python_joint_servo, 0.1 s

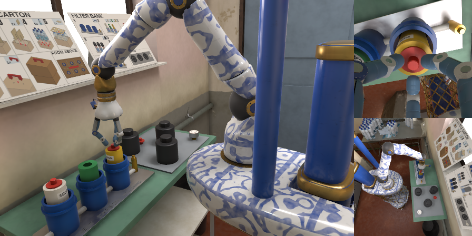R joints -46 26 -21 106 12 49 140, 454 219 184, 3 0 -100, -51 -86 -2, 25, tips 0 -21 146, 17 10 146, -18 10 146. Torso joints 565. Base. Camera -276 679 541, 64 -70 -32, -75 -66 -5
arm.servo_j([-0.810, 0.453, -0.374, 1.842, 0.203, 0.857, 2.451])
arm.gripper.move(0.025)
arm.move_thumb(0.000, -0.021, 0.146)
arm.move_index(0.017, 0.010, 0.146)
arm.move_middle(-0.018, 0.010, 0.146)
torso.move(0.565)
base.move(0.000, 0.000, 0.000)

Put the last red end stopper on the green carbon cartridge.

arm.servo_j([-0.813, 0.376, -0.389, 1.928, 0.192, 0.745, 2.439])
arm.gripper.move(0.010)
arm.move_thumb(0.000, -0.017, 0.145)
arm.move_index(0.012, 0.006, 0.144)
arm.move_middle(-0.013, 0.007, 0.144)
